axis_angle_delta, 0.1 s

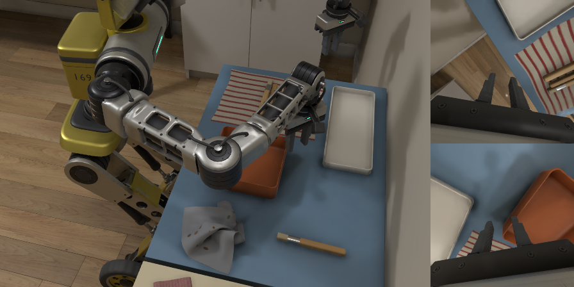R 478 -138 85, 1 0 -100, -82 -58 -1, 35. L 577 249 106, 0 0 -100, -81 -59 0, 27. Base. Camera 377 -963 939, -9 68 -73, 99 12 -1

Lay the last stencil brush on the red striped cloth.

right position: 0.7 -5.4 0.0; rotation: -0.01 0.05 1.00 10.5; gripper: 3.8
left position: 0.0 0.0 0.0
base: 0.0 0.0 0.0
